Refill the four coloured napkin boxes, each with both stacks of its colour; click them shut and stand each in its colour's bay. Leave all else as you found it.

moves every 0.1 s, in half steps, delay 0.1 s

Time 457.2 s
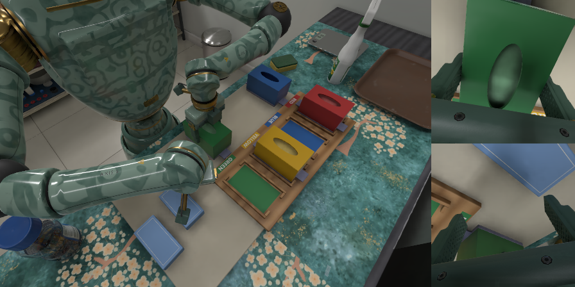C556 R482633310495595531401501484095e413577282 L490637352501600500569500572082e539578406

hold
L500502502
L500484502
L500468500
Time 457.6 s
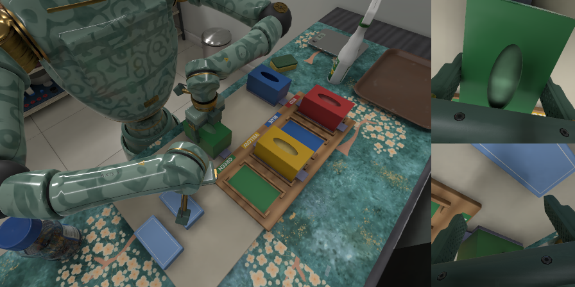C556 R482633310495595531401500484095e413577282 L490637352500600500569500572082e539578406

L498460500
R498498502 L498474502
hold
L500496500
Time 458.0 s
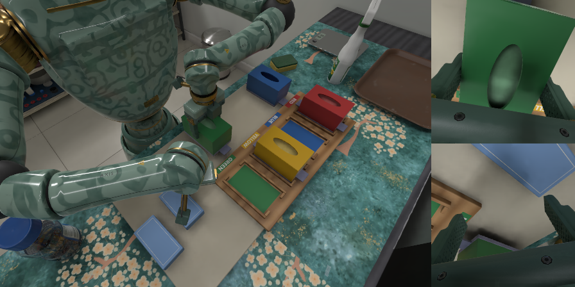C556 R482633310495595531401500484095e413577281 L490631352500600500569500572082e539574405

hold
hold
hold
R492500493 L509484487
R485500485 L522468471
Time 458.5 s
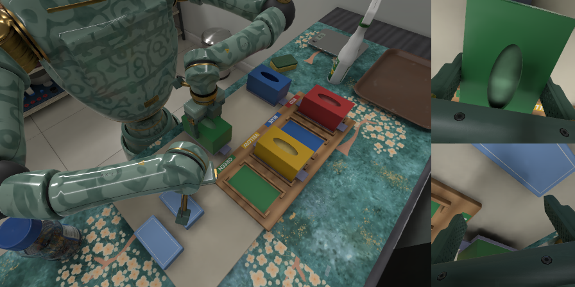C556 R482633310495595531401500484095e412577281 L490631352500600500569500572082e539573405

R481498483 L538470448e495490488
R481498483 L553478429
R483500483 L559484422
R485500485 L560486420
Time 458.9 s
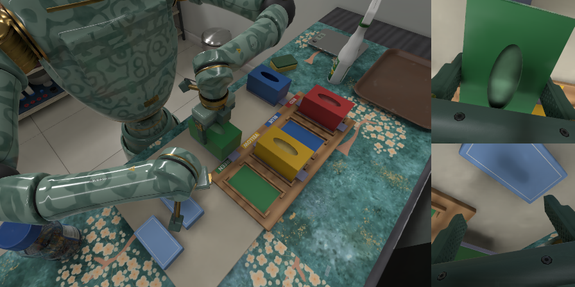C556 R479633307496595531401501484095e409577280 L497626344500600500569500572082e538571402

R491498491 L560496420
R496498498 L557504424496500498500
L548508439
L533508458
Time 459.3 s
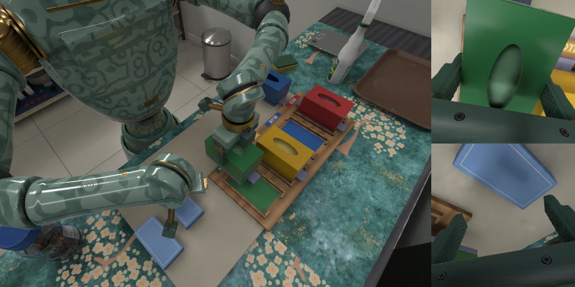C556 R476633304495595531401501484095e406576279 L511625324500600500570500572082e533571393

L515504479
L504500494
hold
hold
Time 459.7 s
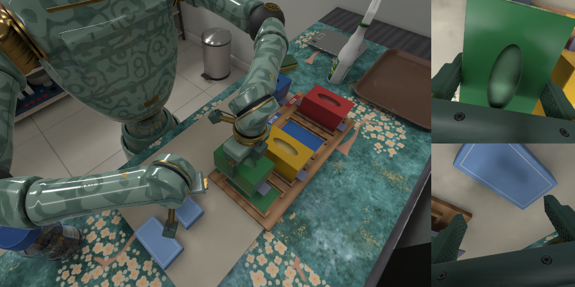C556 R476633304495595531401500484095e407576279 L516626318500600500569500572082e530572390

hold
L513500485
L530502470
L534504464
L532508468
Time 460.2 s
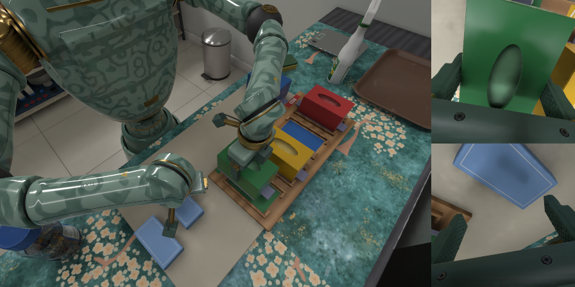C556 R477633304495595531401500484095e407576279 L519627315500600500569500572082e527572387

L524510478
L513510487
L504514494
L502516500
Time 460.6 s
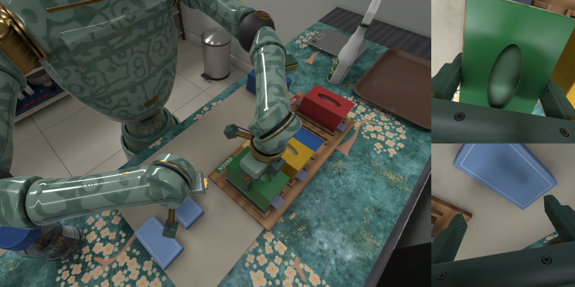C556 R477633304495595531401500484095e407576279 L524629310500600500569500572082e522573382

L500518502
L498516500
L498508500
hold
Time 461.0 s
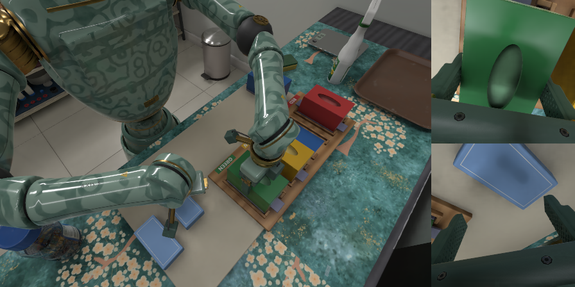C556 R477633304495595531401500484095e407576279 L525634310500600500569500572082e522576382

hold
L500498502500500500514
hold
hold
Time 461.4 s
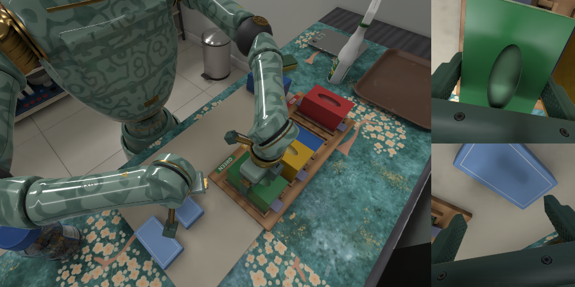C556 R477633304495595531401500484095e407576279 L525634310500600500569500572096e522576382

hold
L498494500
L498472500
L500450506500500498512
L504444530
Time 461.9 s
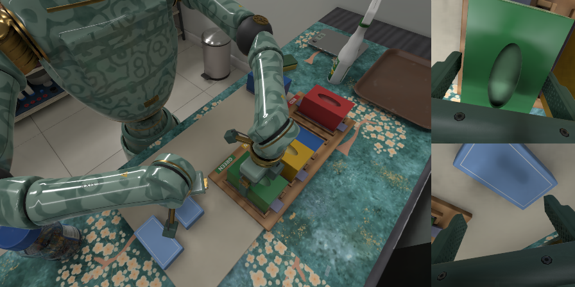C556 R477633304495595531401500484095e407576279 L524631309500600500569500572096e522574382

L510450561
L514470585500500502500
L515490599
L515498605
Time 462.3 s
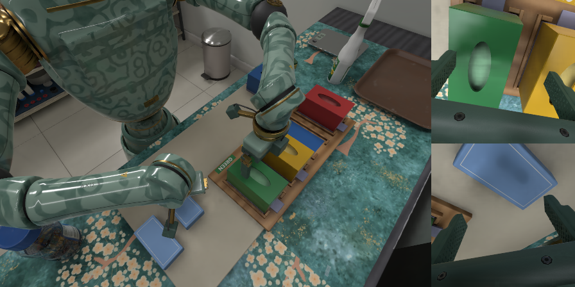C556 R477633304495595531401501484095e407576279 L527621321501600499569500572108e533570394

L515500607e548506597
L517500607504498502500e538506597
L517500607
L515498607
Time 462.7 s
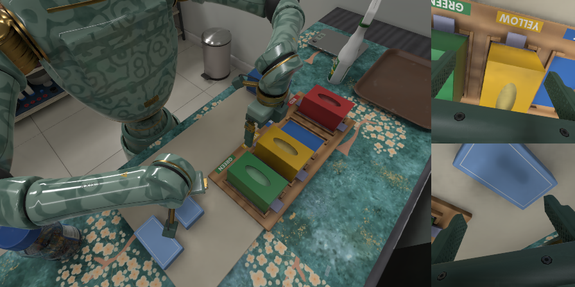C556 R476633304495595531401500484095e407576279 L530621341501600499569500572108e544571415

L515500605
L517500605
L517500605
L515502605
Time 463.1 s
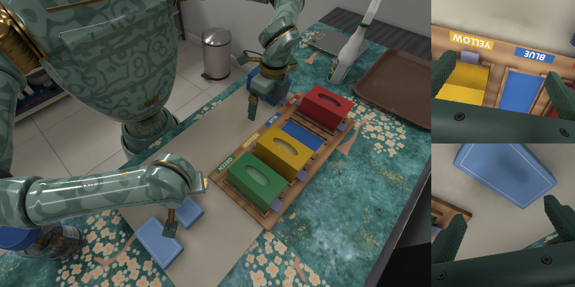C556 R477633304495595531401500484095e407576279 L534621366501600499569500573108e548570438

L515504605
L517510605
L517514605
L515516603
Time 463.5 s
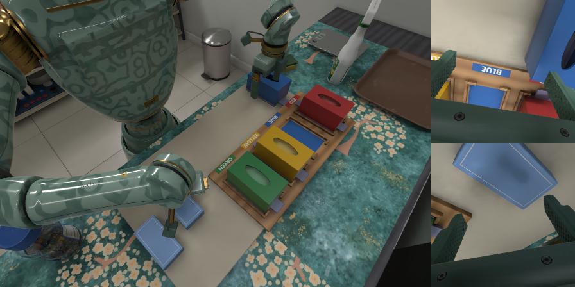C556 R476633304495595531401500484095e407576279 L538622389501600500569500572108e545568462

L515516599
L513512581500500502500
L508508557
L504504530
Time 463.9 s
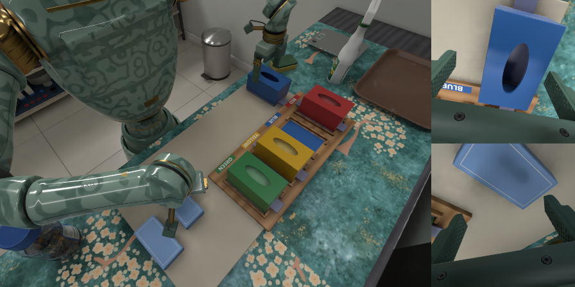C556 R476633304495595531401500484095e407576279 L542625410500600499569500572108e535565482

hold
hold
hold
L513506487
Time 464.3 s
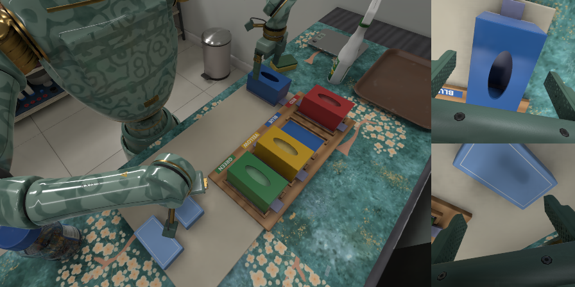C556 R476633304495595531401500484095e407576279 L542626414500600500569500572108e533564486

L526514478
L521530481
L509544491
L502546498
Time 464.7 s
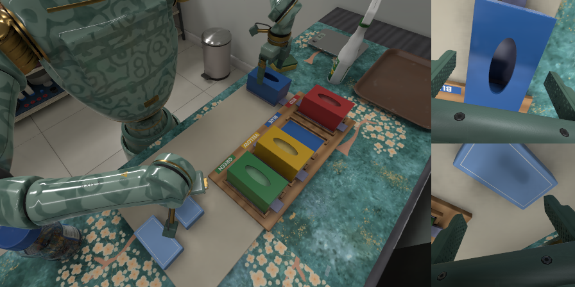C556 R477633304495595531401500484095e407576279 L546630410499600500569500572108e536566482

L500538500
L498520500
hold
hold
